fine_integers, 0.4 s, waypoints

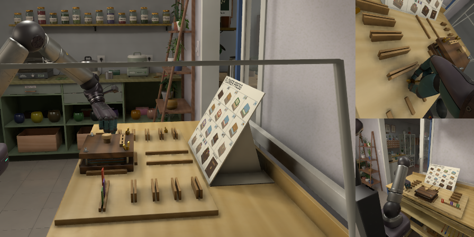R 498 260 30, 0 0 -100, 59 -81 0, 2, tips 15 34 124, 16 59 125, 7 44 69, -10 40 61, -21 39 55. Base. Camera 615 -1172 427, 10 97 -23, 99 -11 -1
49818,25972,2986,29887,9666,-32,201,1499,3430,12414,1572,5879,12519,662,4383,6900,-985,3998,6097,-2061,3923,5491,0,0,0

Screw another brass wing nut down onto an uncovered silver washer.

49801,25977,3349,29890,9668,-41,59,1626,4818,11996,1798,4500,12040,668,4393,6422,-981,4109,5732,-2099,3993,5210,0,0,0
